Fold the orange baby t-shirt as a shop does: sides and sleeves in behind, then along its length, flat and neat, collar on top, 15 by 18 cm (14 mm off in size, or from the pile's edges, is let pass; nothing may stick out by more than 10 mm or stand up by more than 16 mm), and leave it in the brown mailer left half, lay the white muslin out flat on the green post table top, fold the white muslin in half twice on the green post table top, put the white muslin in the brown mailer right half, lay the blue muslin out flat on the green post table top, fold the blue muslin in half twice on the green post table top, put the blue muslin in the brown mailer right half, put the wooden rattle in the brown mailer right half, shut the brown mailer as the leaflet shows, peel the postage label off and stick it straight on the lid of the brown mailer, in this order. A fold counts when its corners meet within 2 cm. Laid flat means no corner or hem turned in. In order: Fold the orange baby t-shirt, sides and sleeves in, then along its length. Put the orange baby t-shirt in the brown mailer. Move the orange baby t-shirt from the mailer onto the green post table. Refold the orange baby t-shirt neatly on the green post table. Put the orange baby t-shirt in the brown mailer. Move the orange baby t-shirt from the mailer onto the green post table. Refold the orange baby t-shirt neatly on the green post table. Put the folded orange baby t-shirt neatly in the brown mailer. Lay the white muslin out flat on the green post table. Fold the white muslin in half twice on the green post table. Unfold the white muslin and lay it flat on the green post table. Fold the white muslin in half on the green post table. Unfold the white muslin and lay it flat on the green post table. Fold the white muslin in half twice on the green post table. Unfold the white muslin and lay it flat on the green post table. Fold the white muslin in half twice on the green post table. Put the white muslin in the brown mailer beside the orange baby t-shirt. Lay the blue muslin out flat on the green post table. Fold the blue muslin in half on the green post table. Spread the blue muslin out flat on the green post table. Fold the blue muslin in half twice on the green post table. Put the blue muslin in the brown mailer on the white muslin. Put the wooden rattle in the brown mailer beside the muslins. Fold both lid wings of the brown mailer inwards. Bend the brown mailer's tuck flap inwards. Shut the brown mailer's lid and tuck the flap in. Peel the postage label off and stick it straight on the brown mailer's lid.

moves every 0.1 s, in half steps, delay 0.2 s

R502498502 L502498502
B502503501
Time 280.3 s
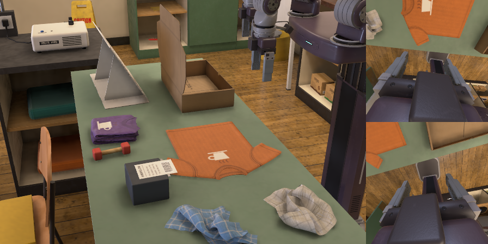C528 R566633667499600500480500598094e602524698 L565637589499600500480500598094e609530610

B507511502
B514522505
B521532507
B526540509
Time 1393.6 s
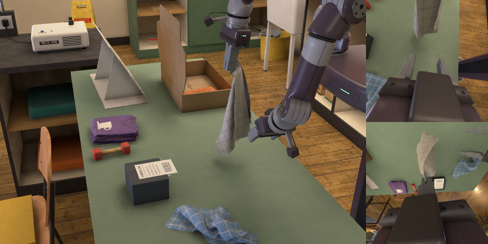C528 R537624567486599496539502408002e597537605 L559664536479571568597505525057e597561509

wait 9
L502502512502500500492
L504506520506500499486
L504508522506500499500
L502508522506500499493
L502506522506500501500
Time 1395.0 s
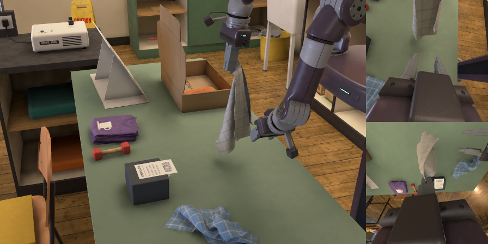C528 R537624567486599496539502408002e597537605 L559666539480569570597503525043e596563510

L502506522506500501494
L504506522506500499500
L504506520506500499500
L503504514
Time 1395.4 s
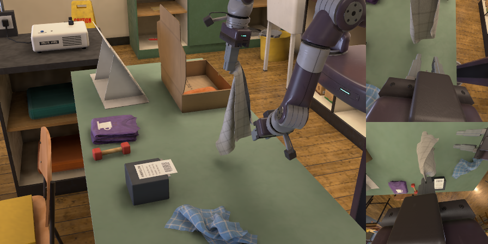C528 R537624567486599496539502408002e597537605 L559668543480565573597501525030e594566511

hold
hold
hold
L499494506
L499492514
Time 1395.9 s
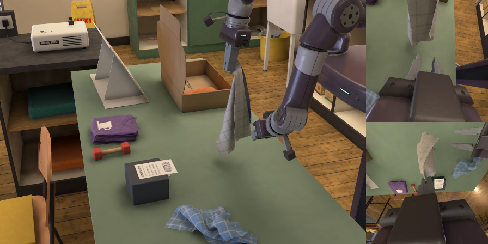C528 R537624567486599496539502408002e597537605 L559668545480564574597501525030e593567511

L496488521
L495484525502500502497
L493484530502500502497
L494486532
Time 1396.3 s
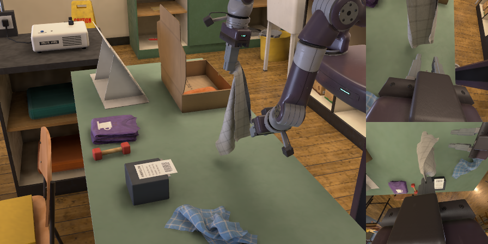C528 R537624567486599496539502408002e597537605 L558666549480564574597501525027e593565514

L494488534
L494494534502500500500
L494502534
L494508534502500502500
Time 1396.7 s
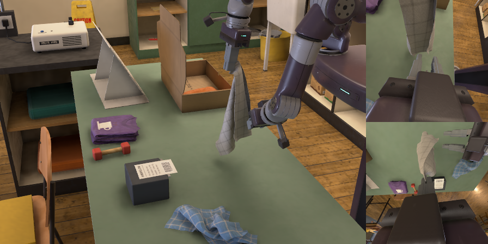C528 R537624567486599496539502408002e597537605 L556664556480563575597501525027e593564519

L493510530
L495510525
L496508521502500502500
L499506516
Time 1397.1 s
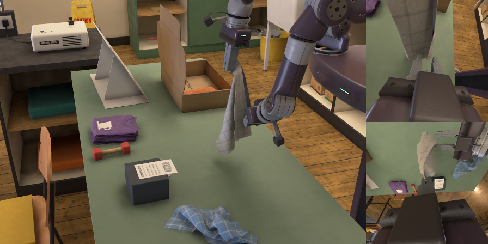C528 R537624567486599496539502408002e597537605 L554666563480562576597501525027e591567524

L500502508
hold
L502498502
hold
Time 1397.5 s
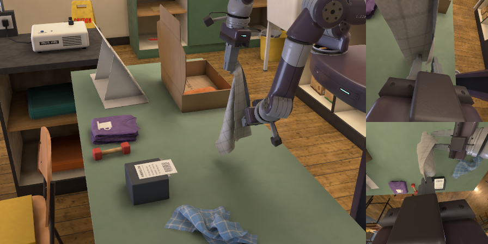C528 R537624568486599496539502408002e597537605 L554668565480562576597501525027e590568525

hold
L502498500500500500491
hold
L502500502
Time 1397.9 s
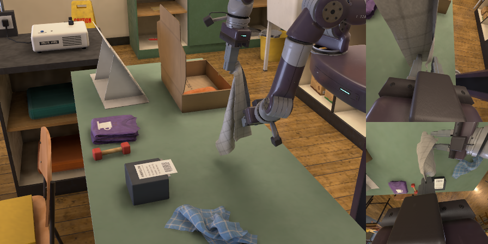C528 R537624568486599496539502408002e597537605 L554667565480562576597501525025e590568525

hold
L502498502500500500491
hold
hold
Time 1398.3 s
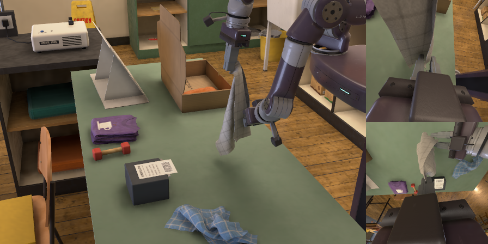C528 R537624568486599496539502408002e597537605 L554668565480562576597501525009e590568525

hold
L500500500500500500495
hold
L502498502
hold
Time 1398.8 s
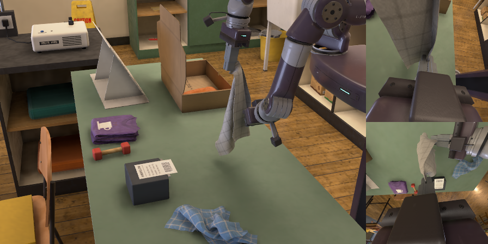C528 R537624567486599496539502408002e597537605 L554668565480561576597501525005e590568525

hold
hold
hold
hold
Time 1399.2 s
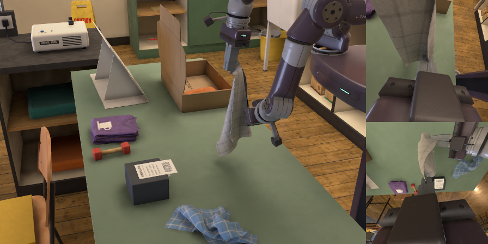C528 R537624568486599496539502408002e597537605 L554668565480561576597501525005e590568525

hold
hold
hold
hold
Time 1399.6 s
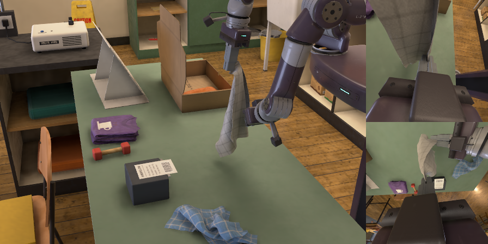C528 R537624568486599496539502408002e597537605 L554668565480561576597501525005e590568525

hold
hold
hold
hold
